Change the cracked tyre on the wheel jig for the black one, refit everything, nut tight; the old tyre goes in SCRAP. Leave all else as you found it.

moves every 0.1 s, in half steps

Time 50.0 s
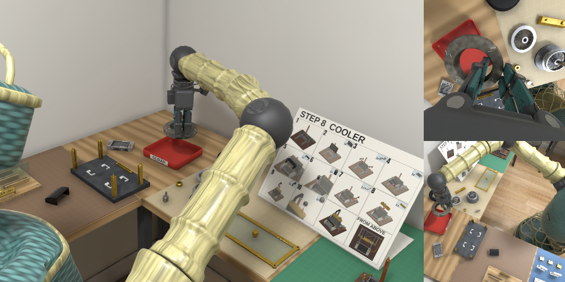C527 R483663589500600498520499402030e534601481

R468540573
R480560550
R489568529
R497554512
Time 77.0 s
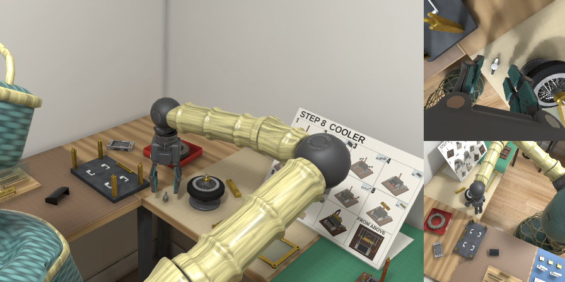C527 R476685540500600499600500502052e565611461

R502510499500500500491
R502522499500500500485
R500530500
R498534501
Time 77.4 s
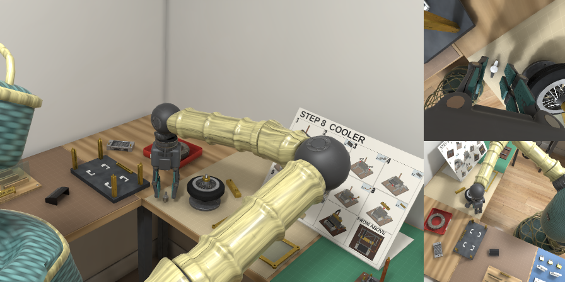C527 R477690540500600499600500501037e566612462

R500532500
R500524500
R500512500
R497502499
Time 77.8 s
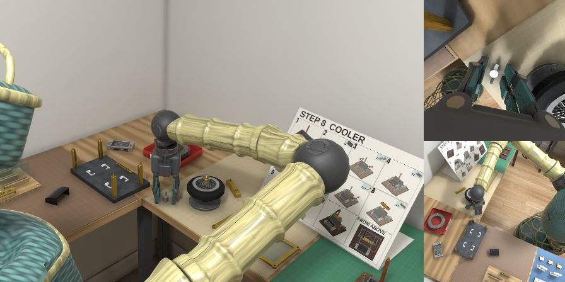C527 R477695540500600499600500501037e566615463

hold
R498498501500500500463
hold
R500500500
